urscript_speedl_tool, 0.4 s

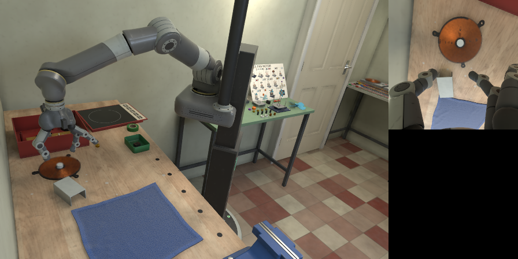R -423 610 904, -1 100 0, 68 0 73, 73, tips 0 -49 176, 30 122 159, 0 47 178, -30 124 157. Base. Camera 1615, 5 46 89, 99 -12 0

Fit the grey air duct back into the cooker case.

speedl(in_tool([-0.215, -0.049, 0.020, 0.00, -0.01, -0.20]), a=5)
rq_move(133)
set_thumb([0.000, 0.000, 0.000])
set_index([0.000, 0.000, 0.000])
set_middle([0.000, 0.000, 0.000])
set_ring([0.000, 0.000, 0.000])
set_base([0.000, 0.000, 0.000])
